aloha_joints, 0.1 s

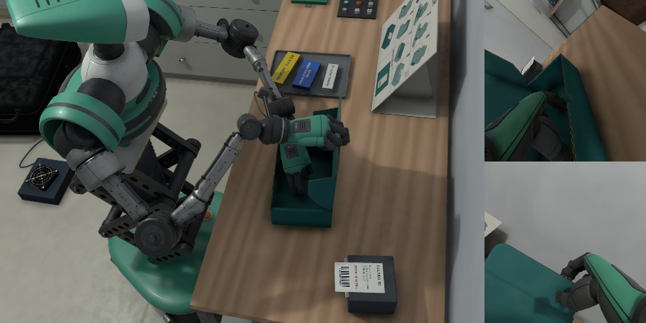R joints 56 29 -40 111 16 -64 45, 618 -47 286, 55 24 -80, 80 13 58, 16, tips 15 31 125, 24 63 126, 6 62 126, -10 40 66, -22 39 59. L joints 55 33 -66 100 54 -55 -11, 498 4 17, 15 5 -99, -41 91 -2, 74, tips 14 -2 124, 24 -91 125, 6 -90 125, -10 -41 64, -21 -39 58. Torso joints 250. Base. Camera 744 -859 1290, -26 56 -79, 95 29 -11
[0.959, 0.583, -1.147, 1.737, 0.948, -0.958, -0.191, 0.77, 0.014, -0.002, 0.124, 0.024, -0.091, 0.125, 0.006, -0.090, 0.125, -0.010, -0.041, 0.064, -0.021, -0.039, 0.058, 0.973, 0.498, -0.704, 1.932, 0.286, -1.115, 0.780, 0.17, 0.015, 0.031, 0.125, 0.024, 0.063, 0.126, 0.006, 0.062, 0.126, -0.010, 0.040, 0.066, -0.022, 0.039, 0.059, 0.250, 0.000, 0.000, 0.000]

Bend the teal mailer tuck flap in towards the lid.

[0.949, 0.582, -1.155, 1.717, 0.945, -0.946, -0.201, 0.73, 0.015, -0.005, 0.125, 0.023, -0.089, 0.126, 0.006, -0.090, 0.125, -0.010, -0.041, 0.064, -0.021, -0.039, 0.058, 0.898, 0.531, -0.698, 2.009, 0.188, -1.057, 0.822, 0.05, 0.015, 0.037, 0.125, 0.024, 0.056, 0.126, 0.006, 0.056, 0.126, -0.010, 0.040, 0.066, -0.021, 0.039, 0.059, 0.249, 0.000, 0.000, 0.000]
